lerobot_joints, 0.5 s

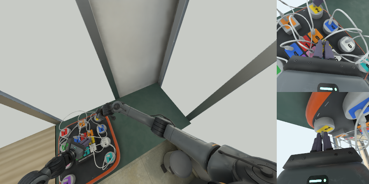R joints 42 -3 -44 54 -37 -36 31, 628 130 942, 40 52 -76, -79 62 0, 10. L joints 76 66 -122 109 -4 -7 -111, 472 234 946, 47 -52 -71, -75 -67 -1, 10. Torso joints 549. Base. Camera 225 -33 1672, 51 -27 -82, -46 -89 0
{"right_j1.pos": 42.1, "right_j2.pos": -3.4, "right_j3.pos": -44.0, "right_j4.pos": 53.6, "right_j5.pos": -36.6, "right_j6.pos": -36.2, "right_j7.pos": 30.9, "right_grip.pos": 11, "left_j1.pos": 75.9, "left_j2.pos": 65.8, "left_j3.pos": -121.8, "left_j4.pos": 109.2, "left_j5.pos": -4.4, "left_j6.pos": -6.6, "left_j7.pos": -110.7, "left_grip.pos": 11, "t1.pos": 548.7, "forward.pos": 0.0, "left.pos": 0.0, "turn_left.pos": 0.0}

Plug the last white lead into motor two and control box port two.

{"right_j1.pos": 40.6, "right_j2.pos": -2.7, "right_j3.pos": -44.9, "right_j4.pos": 53.3, "right_j5.pos": -35.4, "right_j6.pos": -35.4, "right_j7.pos": 30.0, "right_grip.pos": 0, "left_j1.pos": 73.5, "left_j2.pos": 64.8, "left_j3.pos": -122.3, "left_j4.pos": 108.1, "left_j5.pos": -2.4, "left_j6.pos": -7.5, "left_j7.pos": -111.4, "left_grip.pos": 0, "t1.pos": 547.4, "forward.pos": 0.1, "left.pos": -0.1, "turn_left.pos": 0.0}
